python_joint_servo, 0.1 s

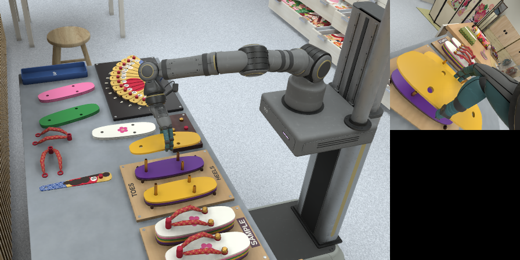R joints 161 -71 125 55 86 95 -118, 576 60 121, -3 1 -100, -1 100 2, 75, tips 13 -6 104, 18 82 105, 3 82 105. Torso joints 589. Base. Camera 871 1127 984, -28 -75 -60, -95 31 5
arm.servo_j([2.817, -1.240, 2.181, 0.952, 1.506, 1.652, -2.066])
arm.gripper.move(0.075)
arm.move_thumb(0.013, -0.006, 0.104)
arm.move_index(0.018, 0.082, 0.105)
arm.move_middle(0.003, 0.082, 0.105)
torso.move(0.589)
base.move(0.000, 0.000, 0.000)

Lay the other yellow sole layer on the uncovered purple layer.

arm.servo_j([2.825, -1.246, 2.182, 0.940, 1.508, 1.654, -2.062])
arm.gripper.move(0.060)
arm.move_thumb(0.013, -0.002, 0.105)
arm.move_index(0.018, 0.079, 0.105)
base.move(-0.016, 0.009, 0.001)
